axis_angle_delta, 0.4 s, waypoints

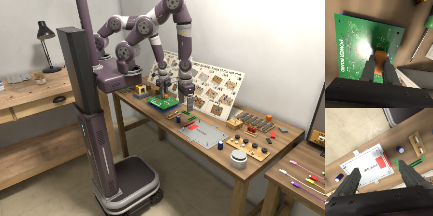R 241 -417 159, -1 0 -100, 30 95 0, 94. L 366 -62 59, 0 -1 -100, 100 4 0, 23. Base. Camera -437 -1160 678, 51 72 -47, 80 -60 -5

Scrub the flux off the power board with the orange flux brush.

right position: -0.1 0.0 0.0
left position: -5.5 0.2 -0.2; rotation: 0.96 0.10 -0.27 0.3; gripper: 0.0
base: 0.0 0.0 0.0
